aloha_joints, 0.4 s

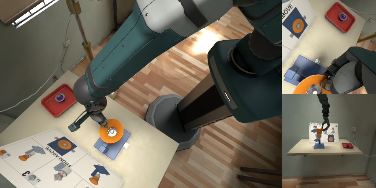R joints -6 49 92 39 64, 585 92 212, -31 51 -80, 42 -68 -60, 0, tips 15 39 123, 21 52 124, 4 53 125. Torso joints 799. Base. Camera 531 220 787, -18 -36 -92, -97 20 11
[-0.104, 0.848, 1.613, 0.674, 1.122, 0.00, 0.015, 0.039, 0.123, 0.021, 0.052, 0.124, 0.004, 0.053, 0.125, 0.799, 0.000, 0.000, 0.000]

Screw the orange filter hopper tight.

[-0.101, 0.792, 1.733, 0.615, 1.520, 0.00, 0.017, 0.056, 0.116, 0.020, 0.040, 0.119, 0.004, 0.046, 0.121, 0.799, 0.000, 0.000, 0.000]
